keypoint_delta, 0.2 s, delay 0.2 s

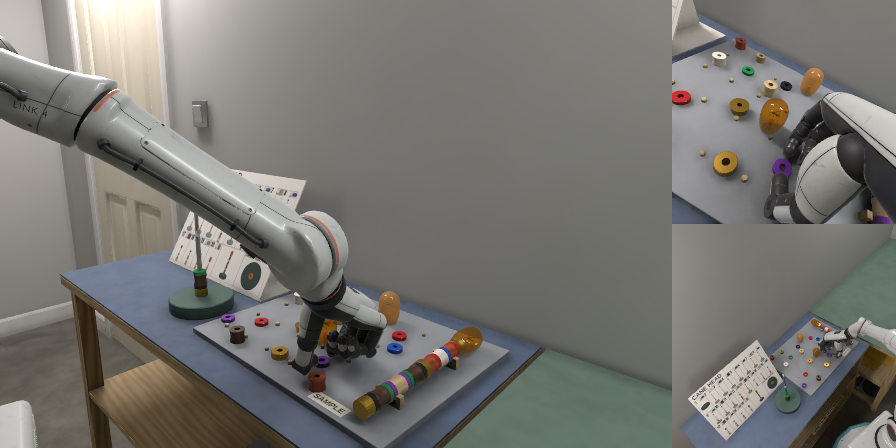R -21 413 713, -21 96 16, 63 1 78, 15, tips 24 41 155, 24 92 157, 9 62 105, -14 57 94, -30 55 85. Base. Camera 429, 0 24 97, 100 0 0

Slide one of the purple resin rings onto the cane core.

R500505500505501505496501494t500504499i502490499m501500500r500500499l500500500 B500500500
